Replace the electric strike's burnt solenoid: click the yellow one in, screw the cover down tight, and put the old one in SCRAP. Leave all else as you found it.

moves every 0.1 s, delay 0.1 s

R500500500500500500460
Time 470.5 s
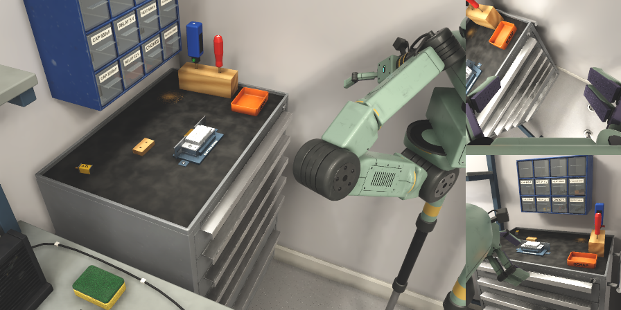C537 R589635496468572562594531512120e543625405

R487498503501496499460
R467495508502490498460
R450492513503485497500
R443491515503482497500e504501493
R438490515504480497500e504498496
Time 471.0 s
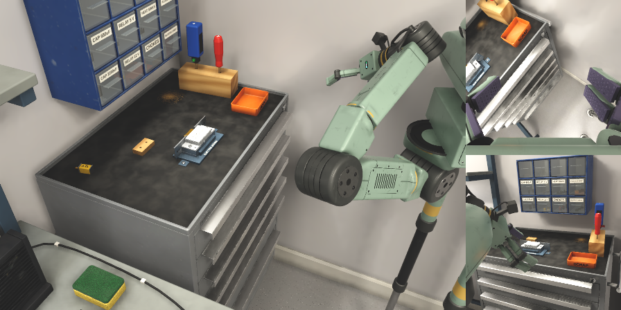C537 R574633500462572558592527526118e544626402

R437489515504480498460e504494499
R437489515504480498460e504490502
R437489516504480498467e503487506
R438490516504480498500e502485510
R438490515504480498500e498487516
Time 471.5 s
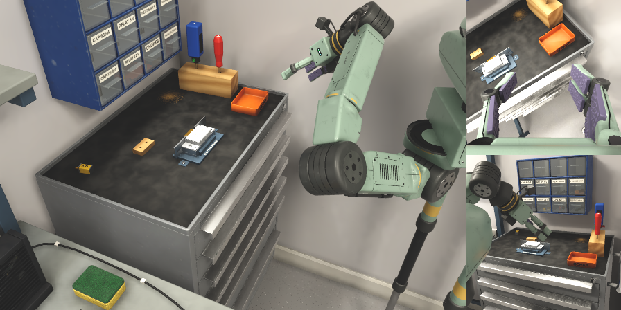C537 R543628509448572546579520558076e546623403

R438489515504480498500e488496525
R437489516504480497500e487496530
R437490516504480497500e487496532
R439490515504480498500e486499535
R439490516504480498500e487498538
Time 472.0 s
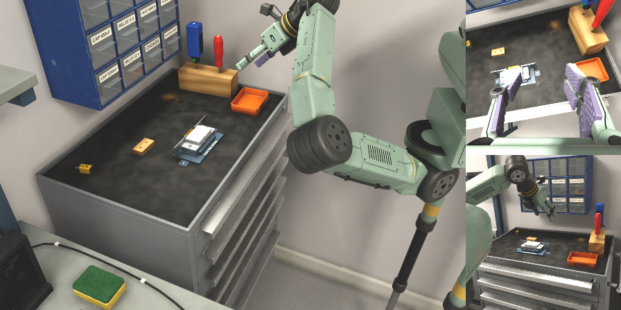C537 R511623517439573531555511583066e541619416

R439490516504481498500e493493538
R438488516504480498500e494494543
R439489515504481498500e491501550
R442491515504482498500e494501552
R447492514503483499500e500497551
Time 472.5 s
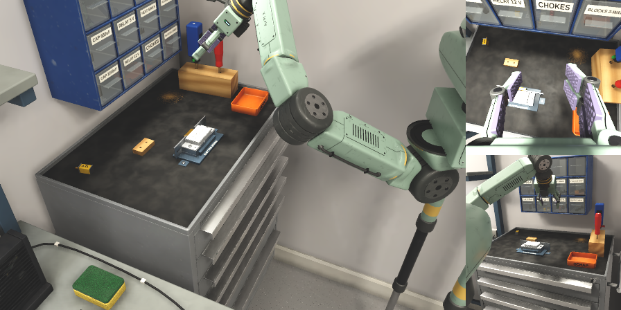C537 R479618525437576514525503597066e536618438

R463493510502487500500
hold
R497498501
R500499500501500501500
hold
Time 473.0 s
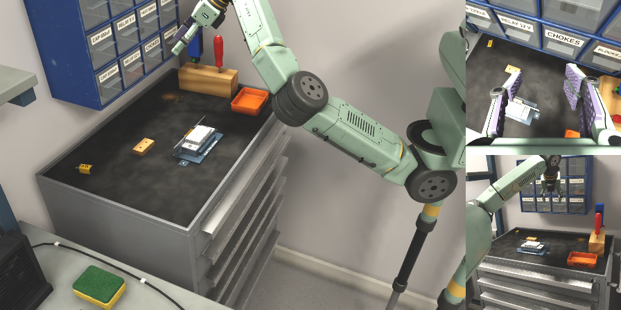C537 R467616528436577506511501599066e537617454

B501500495
B504499481
B508498463
B511497447
B513496438
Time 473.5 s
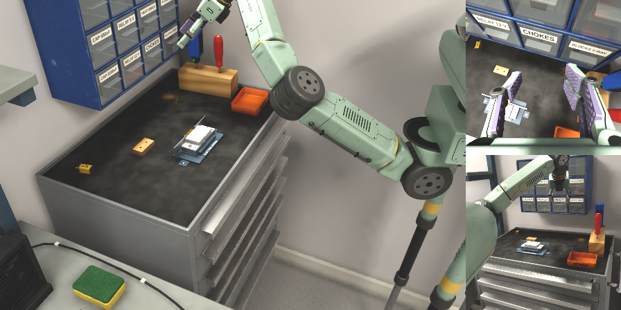C537 R472616543436576511518500598066e536617460

R500500500 B513496438
B511497444
B508498458
B505499475
hold
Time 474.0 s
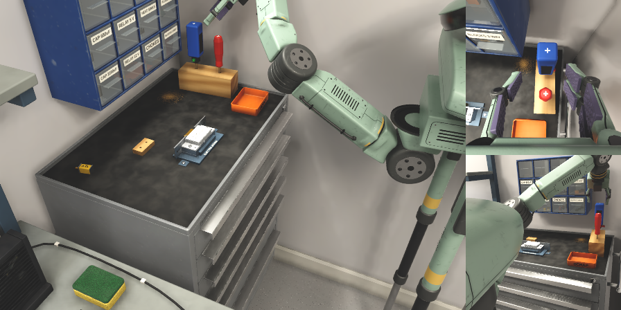C537 R490616581440576523536500593066e538617490

hold
hold
hold
hold
hold
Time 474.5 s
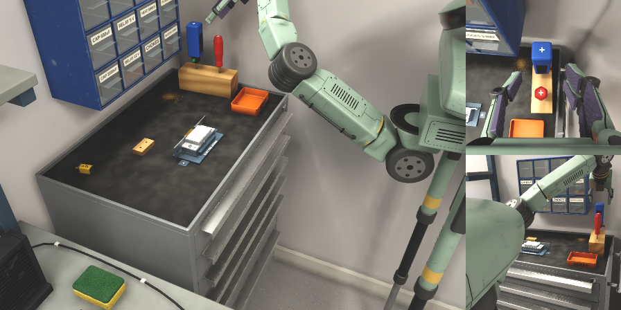C537 R490616582440576523536500593066e538617491

hold
R488511503
R476522507
R466534510
R467536512
R472533510
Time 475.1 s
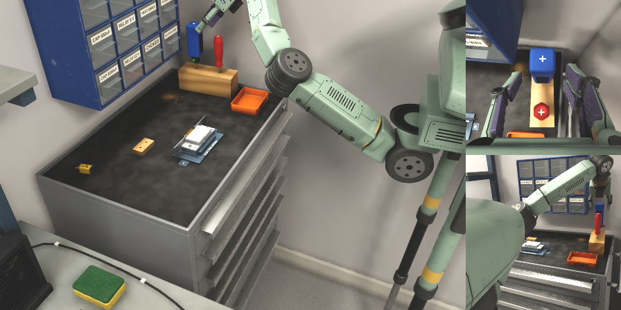C537 R480626585440577523536500593066e536621493

R479526507
R488515504
hold
hold
hold
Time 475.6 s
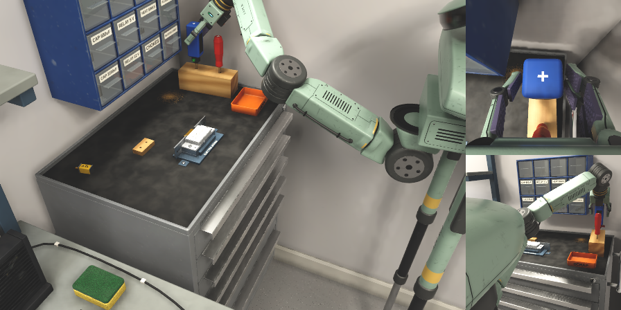C537 R472635588440576523536500593066e534627496

R500500500500500500460
R500500500500500500460
R500500500500500500460
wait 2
R500500500499500500460
R500500500499500500460
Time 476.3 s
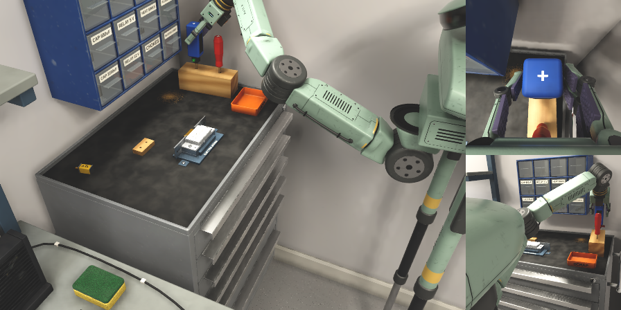C537 R472635588440576523536500593055e534627496

R500500500500500500460
R500500500500501500460
R500500501500501500490
R500500501500500500490
R500500500501500500490
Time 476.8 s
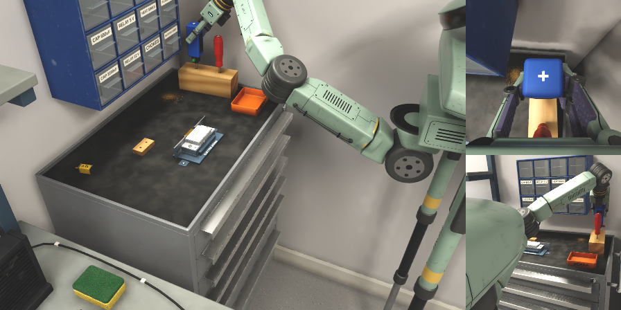C537 R472635588440577523537501593042e534627496

hold
hold
R500500501500500500500
hold
hold
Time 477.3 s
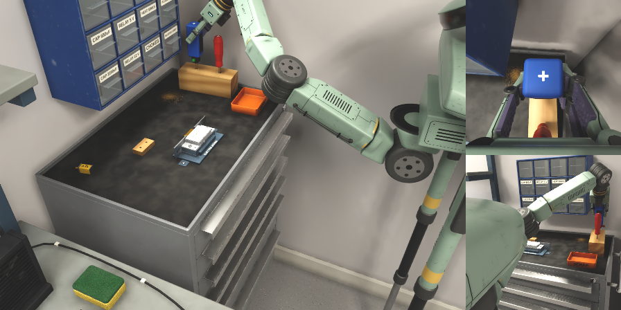C537 R472635588440577523537501593042e534627496

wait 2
R500484500
R500467500
R501450500
R503448498500500502500
R509463488496502506500e508485498
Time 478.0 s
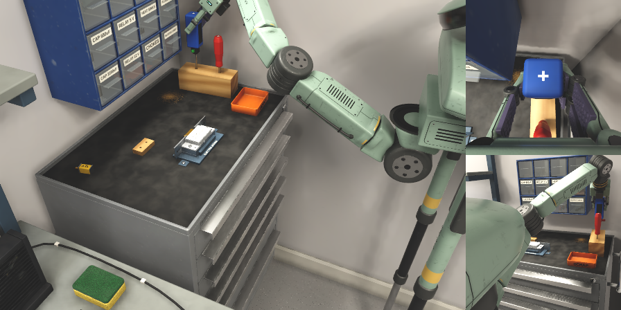C537 R472624588441577523537500593042e539621501

R516481476492505510500e486499470
R520494466489507512500e476505452
R524503461487508514500
R528509457486509516500
R531514452484509517500
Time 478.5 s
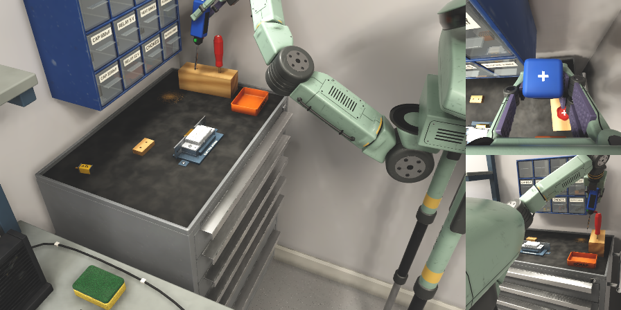C537 R480614576429568519543520588042e535618487

R531516449483509516500
R529520446482508516500
R523522446482506514500
R514524447482502511500
R506527446481498509500e507501461
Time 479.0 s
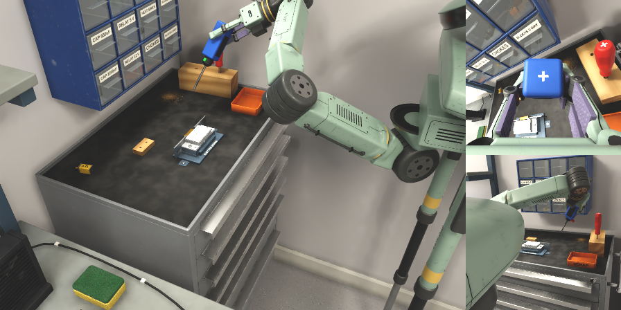C537 R494623550414549515544556570042e532618456

R496529448482493506500
R488530450484490503500
R481530452485487501500
R477531452485486500500
R476529456486486500500
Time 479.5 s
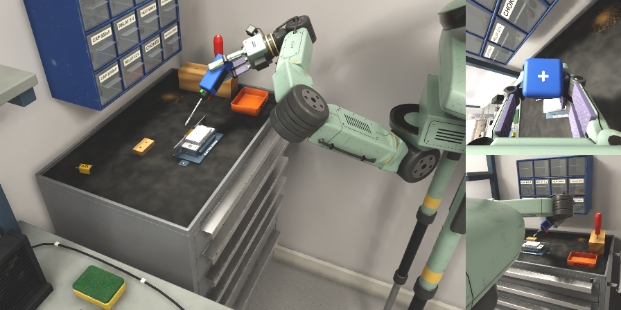C537 R491637525409541491530579554042e536618441

R479528462488488500500
R487524475492492500500
R494520488496496500500
R498515496
R500511499
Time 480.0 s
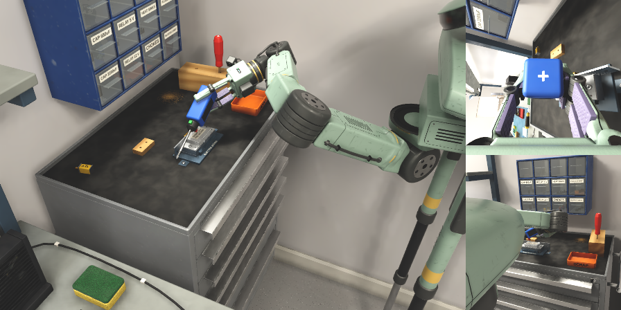C537 R482651509413537468521587544042e536619438

R501508500
R501507500
R500506500
hold
hold
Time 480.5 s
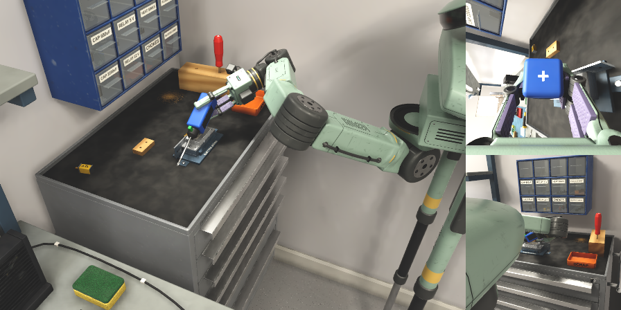C537 R482655509413537468521587544042e535621438

hold
R500485500501500500500
R500470498505500498500
R498454494517500492500e508501478
R495447488529500486500
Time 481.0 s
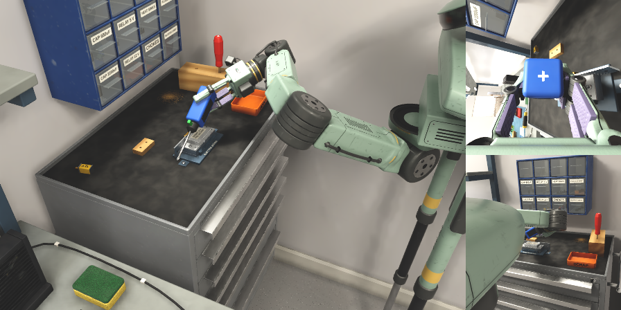C537 R482648508414542470524584549042e536619437

R490446478538500481500
R486448470543500480500
R483457464543500481500
R482470464538499483500e508523471
R486490473527499488500e508519476
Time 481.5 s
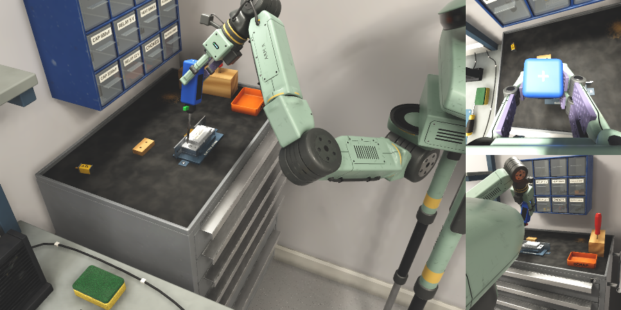C537 R476623495436575513544522587042e539630420

R492506485515499494500e505518483
R497510495506499499500
R499505499
R501500500
hold
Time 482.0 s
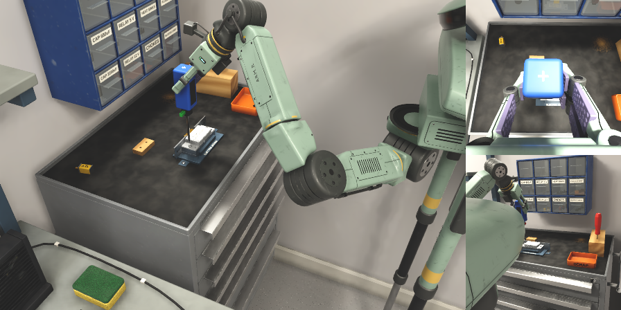C537 R472624489442576528544500590042e541637413

R501501500
R501504500
R501507500500500499500
R501508500
R501507500
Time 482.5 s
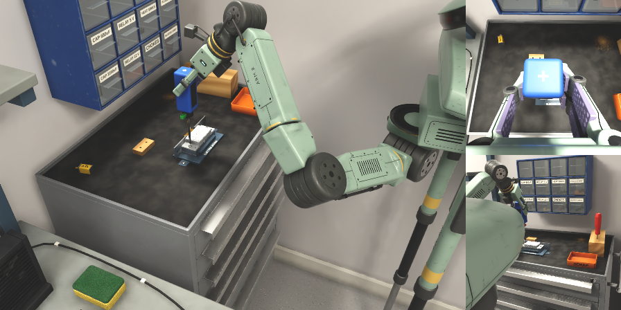C537 R472627489443577528544500590042e541638412

R501507500
R501509500
hold
hold
hold
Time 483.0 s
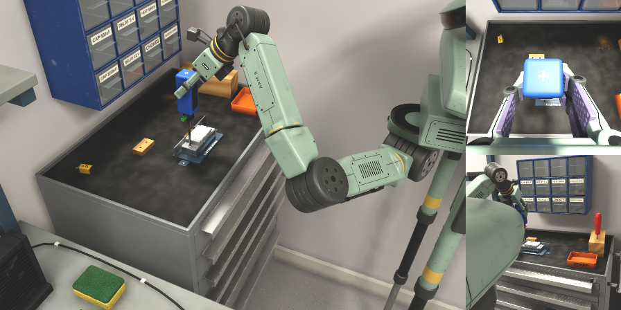C537 R473628489441575528544501590042e541640411

R498509500
hold
hold
hold
hold
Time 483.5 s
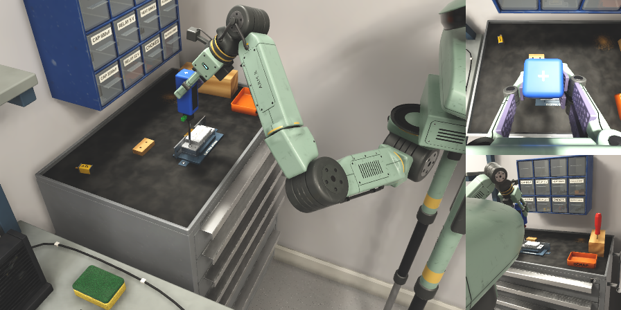C537 R473628489441575528544501590042e541640411

hold
R498509501
hold
hold
R498509500
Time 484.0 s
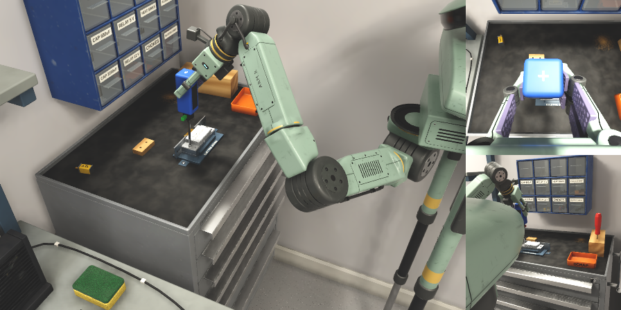C537 R473627489441575528544501590042e541640411

hold
hold
hold
R498509500
hold
